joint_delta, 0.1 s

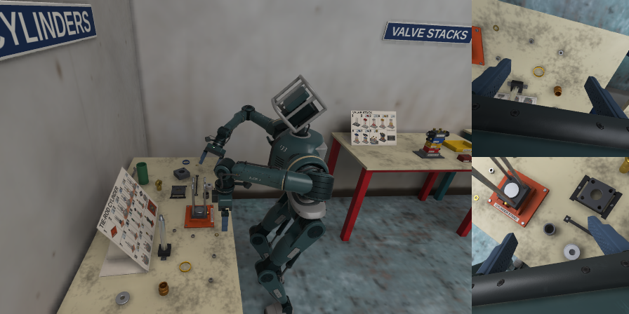R joints 100 62 -104 122 -100 47 19, 469 -158 193, 43 44 -79, 71 -71 -1, 105. L joints -25 120 31 102 117 -87 25, 414 380 294, 0 0 -100, 0 100 0, 110. Torso joints 393. Base. Camera 474 1135 967, -11 -87 -48, -99 9 5

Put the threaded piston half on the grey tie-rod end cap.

R426580479515433375451500 B500500500
